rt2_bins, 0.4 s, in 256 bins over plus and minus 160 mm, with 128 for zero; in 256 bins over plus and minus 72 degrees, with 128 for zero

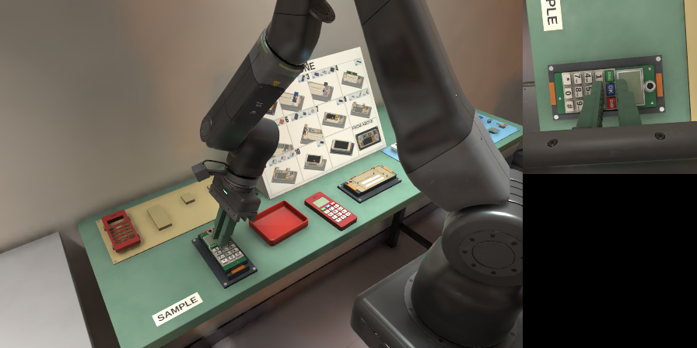R 427 246 51, -1 42 -91, 100 2 0, 14. Base. Camera -87 442 594, 70 -41 -58, -53 -85 -4

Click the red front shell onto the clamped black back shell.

0 153 151 138 124 127 113 130 128 128 128
